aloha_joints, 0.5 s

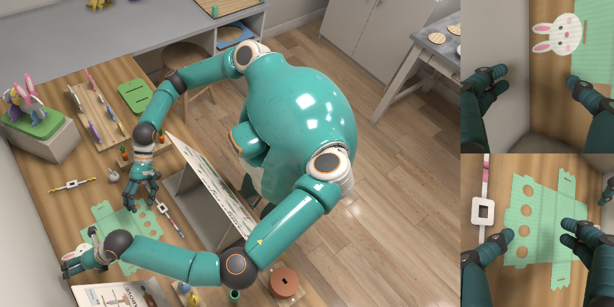R joints 50 41 -43 105 62 -60 28, 494 -21 862, 29 60 -74, 78 30 55, 60, tips 0 -39 145, 12 38 146, -12 38 146. L joints 80 41 -70 67 -113 48 -127, 696 125 875, 53 -22 -82, -85 -14 -51, 75, tips 0 46 145, 12 -45 147, -12 -45 147. Torso joints 474. Base. Camera 496 543 1899, -28 -51 -81, -92 38 7
[1.395, 0.714, -1.229, 1.161, -1.972, 0.844, -2.225, 0.59, 0.000, 0.046, 0.145, 0.012, -0.045, 0.147, -0.012, -0.045, 0.147, 0.876, 0.709, -0.757, 1.825, 1.080, -1.040, 0.480, 0.47, 0.000, -0.039, 0.145, 0.012, 0.038, 0.146, -0.012, 0.038, 0.146, 0.474, 0.000, 0.000, 0.000]

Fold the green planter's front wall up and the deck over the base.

[1.380, 0.703, -1.235, 1.150, -1.985, 0.824, -2.222, 0.59, 0.000, 0.047, 0.145, 0.012, -0.046, 0.147, -0.012, -0.046, 0.147, 0.871, 0.709, -0.770, 1.812, 1.069, -1.029, 0.452, 0.48, 0.000, -0.039, 0.146, 0.012, 0.038, 0.146, -0.012, 0.038, 0.146, 0.474, 0.000, 0.000, 0.000]
